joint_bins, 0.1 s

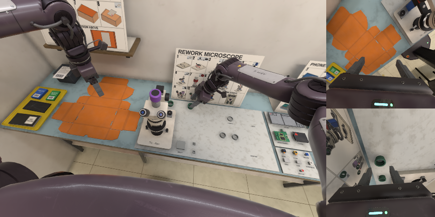R joints 84 18 -113 53 -49 29 44, 618 -76 64, -1 42 -91, -100 -1 0, 51. L joints 131 58 -130 100 -83 19 -100, 475 353 264, 0 0 -100, -72 -70 0, 92. Torso joints 731. Base. Camera 128 13 671, 56 9 -82, 16 -99 0

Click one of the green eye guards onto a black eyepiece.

128 128 128 127 128 129 127 119 128 128 128 128 128 128 128 214 128 128 128 128
